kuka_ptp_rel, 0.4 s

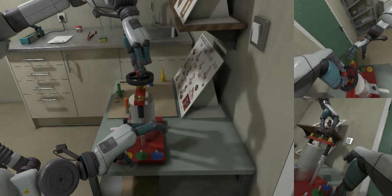R joints 86 67 -69 104 39 1 47, 823 -255 974, 54 51 -67, 63 28 72, 119, tips 21 -14 152, 30 130 154, 6 130 154. L joints 140 28 -103 88 108 -49 -3, 810 -64 1137, 6 -1 -100, -50 87 -4, 6, tips 23 -39 153, 24 -76 155, 9 -56 79. Torso joints 407. Base. Camera 875 -734 1419, -6 86 -51, 100 4 -6

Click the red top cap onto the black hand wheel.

L: PTP_REL {A1 -0.03, A2 0.01, A3 -0.11, A4 0.06, A5 -0.03, A6 0.14, A7 0.01}
L: GRIP(4.8)
L: SET_thumb({thumb_x -2.2, thumb_y 16.2, thumb_z 4.9})
L: SET_index({index_x -2.2, index_y -16.3, index_z 5.3})
